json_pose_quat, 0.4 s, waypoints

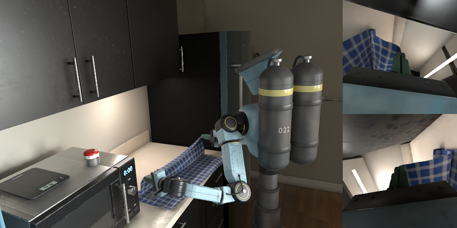R 438 188 1051, 84 55 -7, -6 -3 -100, 2. L 27 666 1048, 89 44 -14, 12 8 99, 2. Camera -1141 861 1678, 93 -27 -26, -30 -95 -7
{"right": {"position": [0.438, 0.188, 1.051], "rotation": [0.602, -0.641, 0.350, -0.322], "gripper": 0.002}, "left": {"position": [0.027, 0.666, 1.048], "rotation": [0.352, 0.393, 0.645, 0.553], "gripper": 0.002}}

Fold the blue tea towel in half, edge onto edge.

{"right": {"position": [0.472, 0.230, 1.131], "rotation": [0.632, -0.592, 0.345, -0.362], "gripper": 0.000}, "left": {"position": [0.058, 0.698, 1.118], "rotation": [0.351, 0.327, 0.609, 0.631], "gripper": 0.000}}
